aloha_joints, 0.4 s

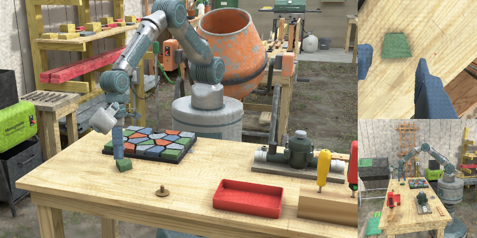R joints 27 43 84 10 45 44, 637 -280 68, 19 4 -98, 96 20 19, 72. Torso joints 132. Base. Camera 1851 46 625, -94 -9 -33, -10 100 -1
[0.479, 0.749, 1.470, 0.179, 0.782, 0.764, 0.80, 0.132, 0.000, 0.000, 0.000]

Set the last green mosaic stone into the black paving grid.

[0.480, 0.785, 1.487, 0.190, 0.730, 0.749, 0.80, 0.132, 0.000, 0.000, 0.000]
